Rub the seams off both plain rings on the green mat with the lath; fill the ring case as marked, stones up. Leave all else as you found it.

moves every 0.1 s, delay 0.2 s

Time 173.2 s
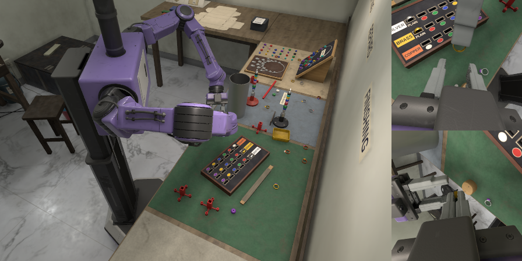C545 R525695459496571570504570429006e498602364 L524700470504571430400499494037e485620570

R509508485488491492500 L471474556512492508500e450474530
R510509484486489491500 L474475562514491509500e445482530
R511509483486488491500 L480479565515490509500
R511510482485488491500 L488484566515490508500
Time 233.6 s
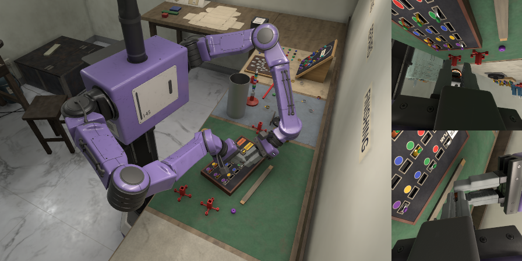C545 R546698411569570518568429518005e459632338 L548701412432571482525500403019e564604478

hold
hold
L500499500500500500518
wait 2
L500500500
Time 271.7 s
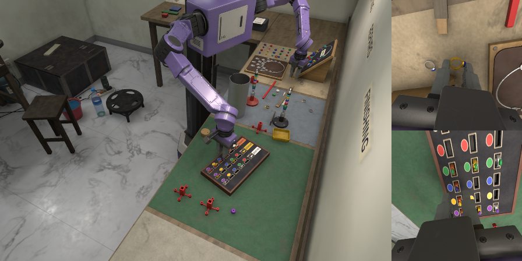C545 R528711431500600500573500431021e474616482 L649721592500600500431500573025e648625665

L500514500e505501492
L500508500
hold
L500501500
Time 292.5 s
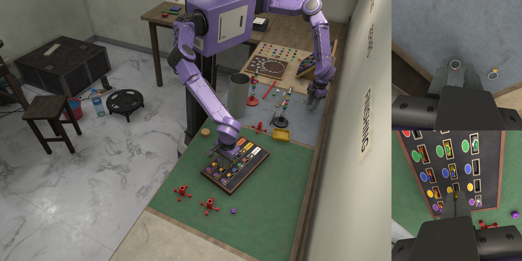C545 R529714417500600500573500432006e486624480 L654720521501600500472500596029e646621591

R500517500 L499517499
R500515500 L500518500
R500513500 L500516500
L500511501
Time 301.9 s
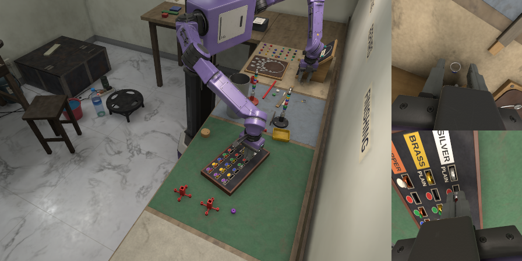C545 R556717430500600500573500432006e500624481 L662722583500600500401500516040e654602635

L500511500
R500509500
hold
hold
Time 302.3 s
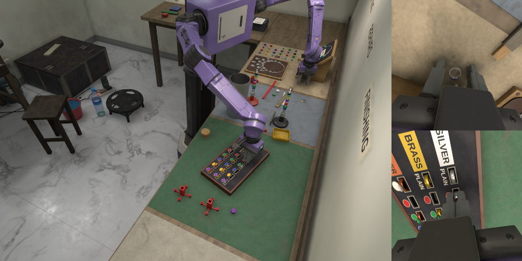C545 R556720430500600500573500432006e502627481 L662728584500600500401500516040e655605632

L500500501500500500460
hold
L500500500
hold
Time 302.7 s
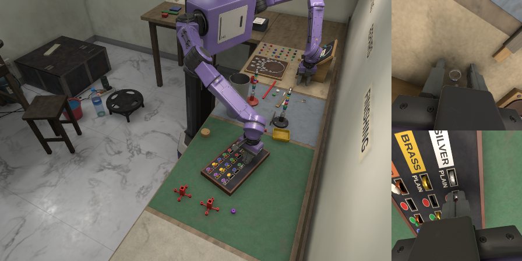C545 R556722430500600500573500432006e502627481 L662728583500600500401500516038e655606632

hold
hold
R500500500500499500515 L500497500
R500499500 L500493500
R500494500 L500482500
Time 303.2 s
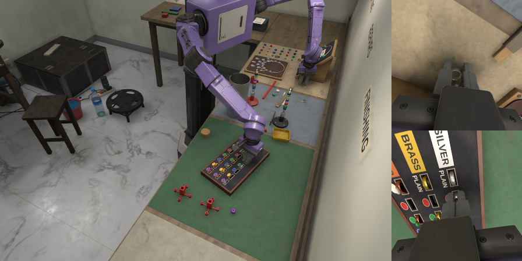C545 R556722430500600500573500432006e502627481 L662728583500600501401500516019e655605632

R500488500500500500500 L498473500
R500478500 L493470503e493484519
R500471500 L487476505500500500500
R500473501 L484491506
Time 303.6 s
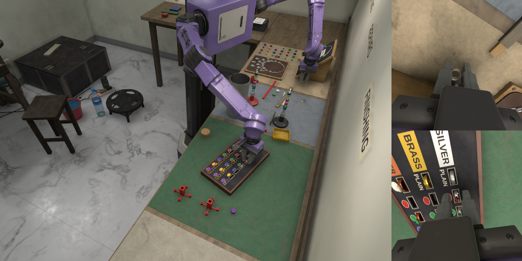C545 R556720430500600500574500432021e501626481 L662722583500600500401500516019e654603634

R500479500 L484506506
R500489500 L490518504
L494523502
L498523501
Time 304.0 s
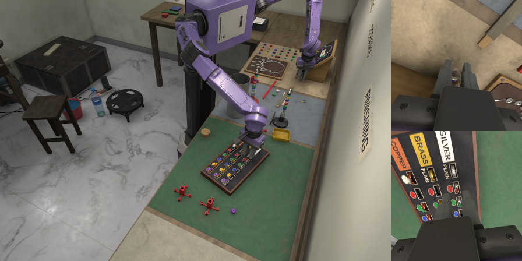C545 R556711430500600500573500432021e499621480 L657720585500600500401500516019e652599638

R500499500 L499519500
L500513500e504511497
Re498503500 L500508500e503508499
Le501503500
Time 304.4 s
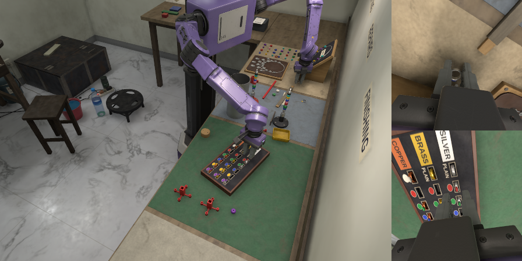C545 R556711430500600500573500432021e499620480 L656727585500600501401500516019e654602633

hold
hold
hold
hold
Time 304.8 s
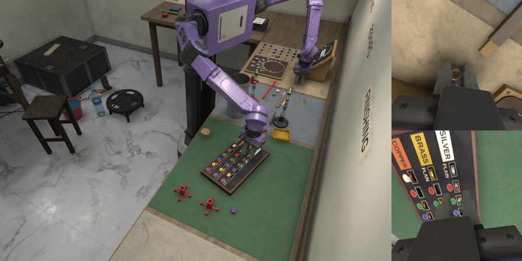C545 R556711430500600500573500432021e498621480 L656728585500600500401500516019e655604633

L500500500500500500518
hold
hold
hold
L500499500
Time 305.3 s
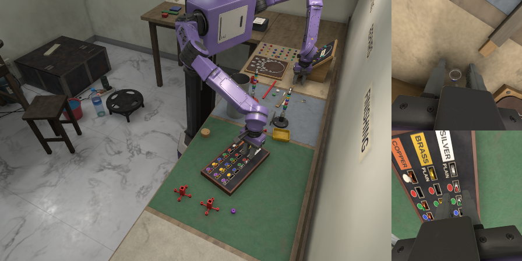C545 R556711430500600500574500432021e498621480 L656728585500600500401500516037e655604633

L500494501
L500488501
L500478500500501500500
L499470500500504500500
L498467500500510500500e492485523
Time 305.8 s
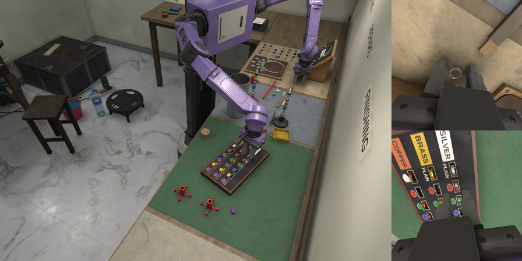C545 R556711430500600500573500432021e498621480 L656727585500600500401500516037e654603634

L498471501500517500500
L498481501500519500500
L498493501500518500500
L499507501500512500500
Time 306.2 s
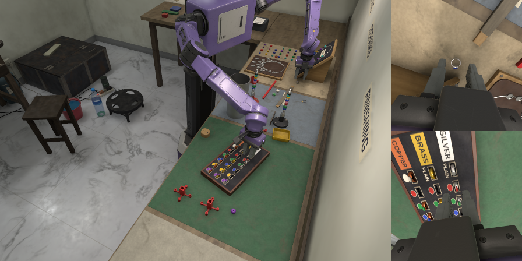C545 R556711430500600500574500432021e498621480 L656717585500600500403500525037e652598640

L499516500
L500517500
L500513500
L500507500500500500500
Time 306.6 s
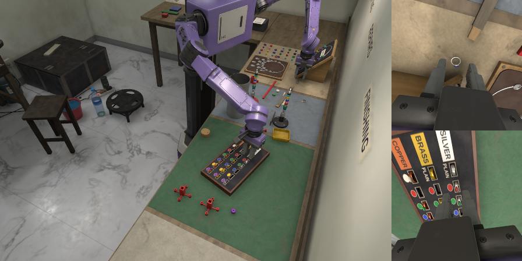C545 R556711430500600500574500432021e498621480 L655717586500600500408500540037e652599641

hold
L500501500
hold
hold
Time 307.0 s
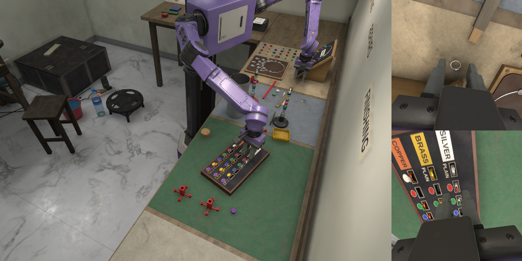C545 R556711430500600500573500432021e498621480 L655720586500600500409500541037e653601639

L500500500500497500500
L501500500500493500492e501502501
L501501499500485500500
L502503499500480500500
L502509499500482500500
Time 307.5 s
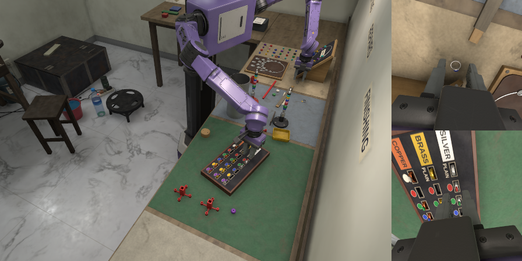C545 R556711430500600500573500432021e498621480 L655721586500600500408500538029e653601639

L501514499500488500500
L500518500
L500518500
L500514500500499500500
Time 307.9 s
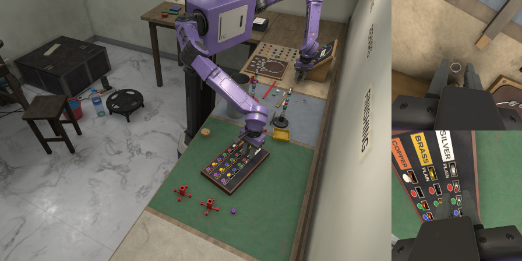C545 R556711430500600500573500432021e498621480 L656723585500600500402500520029e654601636

L500509500
hold
L500501500500500500470
hold
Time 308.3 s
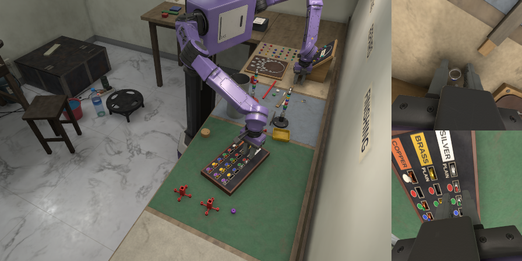C545 R556711430500600500574500432021e498621480 L656728585500600500402500517029e655604633

hold
L500500500
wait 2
R501499503 L500497500
R503497508500498499500 L500493500e499498508
R507492520500495497500 L500482500
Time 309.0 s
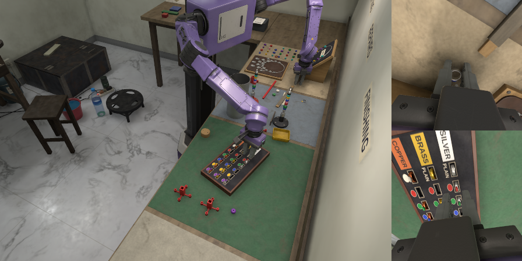C545 R556711430500600500573500432021e498621480 L656728585500600500402500517019e655604632

R512485533500491494500 L499472500
R517478548500488492500 L495463496500496502500
R521474560500485490500 L489461491500492505500
R524471567499483489500e470479503 L478463478500482511500e494487503
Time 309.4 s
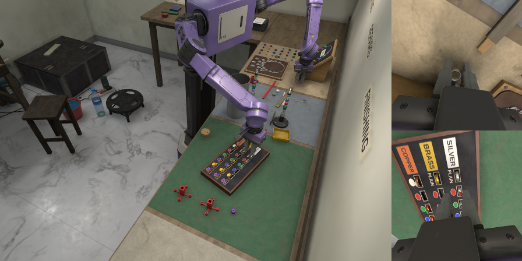C545 R558709435503600500577498436021e495618480 L656724585500600500402500517019e654602636

R525470570499482488500 L467468466502472517500e498492491
R526470571498482488500 L456471454504463522500e500496476
R526470571498482488500 L449472446507458525500e501499467
R526469571498482488500 L444472441510456527500
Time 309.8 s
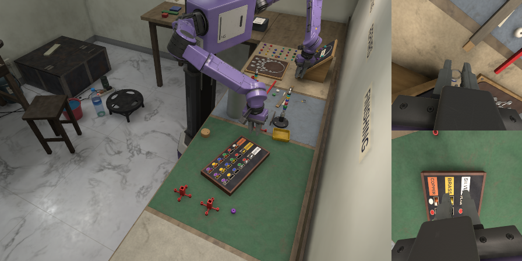C545 R565700456514599500586487451021e486610481 L650711579490600500400490500019e651596638

R525469572497482488500 L442471440513455529500
R525469572496482488500 L442471440517456530500
R526469572496482488500e504486504 L443470439520457530500e498509455
R526469572495483488500e509486503 L443470439524459530500e496512454
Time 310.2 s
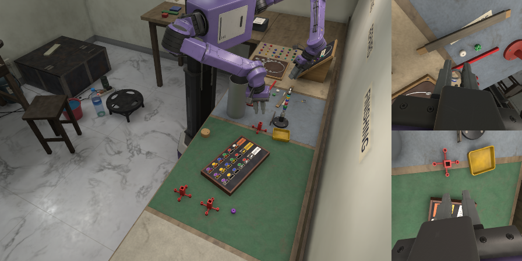C545 R574690479528596501592474470021e481606483 L633702561463593499419467452019e651595625

R525470570495483488500 L444470439527461530500e494515454
R523471566494484488500 L444470440530464530500e491517453
R521475559495486489500 L447470443531468529500
R518484546496490492500 L454473450528474526500
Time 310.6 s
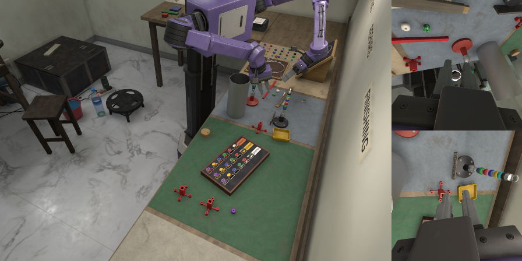C545 R583679503540592502591460490021e484600484 L614692542435576497464465414019e649598610

R515494531498493495500 L463479460523480521500
R513505517499496497500 L476486473516487514500
R511512508 L486493485509493508500
R509514503 L494497493504497504500
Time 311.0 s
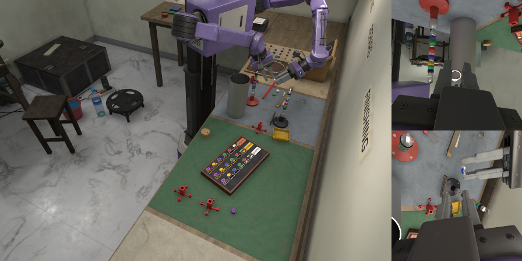C545 R589673519549587503587451504021e491596486 L598683525417556495500491400019e646603596

R507511501
R504507501
R502503500
hold
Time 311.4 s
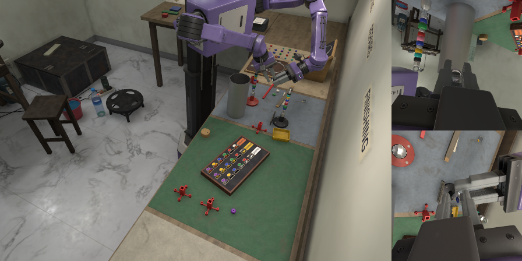C545 R593677521550587503586450506021e496597486 L595681521414550494507500400019e645605593

R500500500500500500480
hold
R500500500
hold
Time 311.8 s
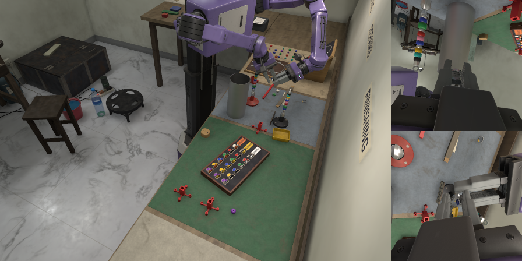C545 R593678521550587503586450506018e497597485 L595681521414550494507500400019e645605593

hold
hold
L500500501500500500518
hold
hold
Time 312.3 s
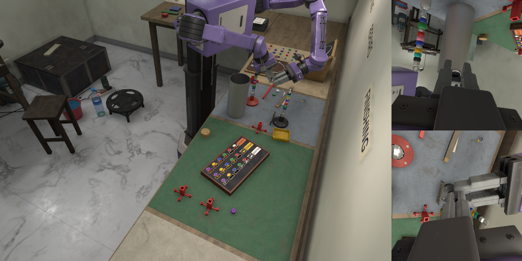C545 R593678521550587503586450506006e497597485 L595681521414550494507500400022e645605593

hold
R498497500 L503500500
R495492500 L509500500
R492489497 L514501501499501499500
R490490493501501501500 L517502503496503498500
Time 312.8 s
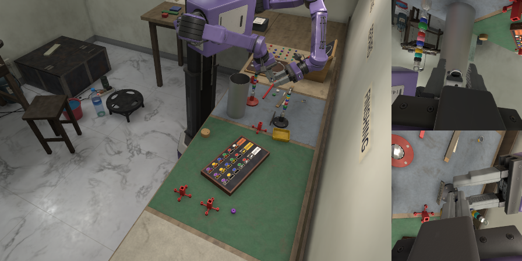C545 R593678521550587503586450506006e496597485 L595681521414550494507500400037e645605593

R487496484502503503500e481504498 L520505505489507494500
R484504471503506505500e477509496 L522510507480513490500
R480512458504509506500e474513495 L525514509472520485500
R477517448504511508500e473515495 L528517511467526482500
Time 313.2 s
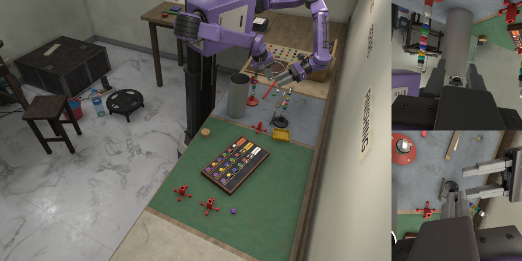C545 R590675519549587504587451505006e492596485 L600682522415552494504495400037e646606594

R474520442505512509500 L531519512464530480500
R473521440505512509500 L532520513464534480500
R472521439504512509500 L533519513465536480500
R472521439504513510500 L533519513467538480500
